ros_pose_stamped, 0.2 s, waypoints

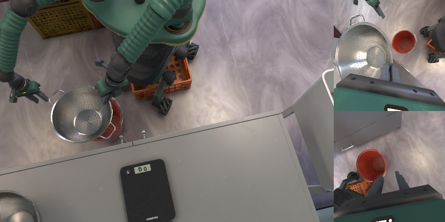R 594 -306 547, 3 19 -98, 53 -83 -14, 40. L 508 82 797, 34 -27 -90, -79 43 -43, 7. Camera 718 469 1857, -25 -13 -96, -43 90 -1
right_pose: {position: {x: 0.5942, y: -0.3055, z: 0.5466}, orientation: {x: -0.956, y: -0.276, z: -0.040, w: 0.086}}
right_gripper: {position: 0.0403}
left_pose: {position: {x: 0.5078, y: 0.0816, z: 0.7969}, orientation: {x: -0.490, y: 0.843, z: -0.207, w: 0.080}}
left_gripper: {position: 0.0066}

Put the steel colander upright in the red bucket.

right_pose: {position: {x: 0.5941, y: -0.3107, z: 0.5461}, orientation: {x: -0.956, y: -0.276, z: -0.040, w: 0.087}}
left_pose: {position: {x: 0.4996, y: 0.0642, z: 0.7434}, orientation: {x: -0.460, y: 0.860, z: -0.207, w: 0.073}}
left_gripper: {position: 0.0000}
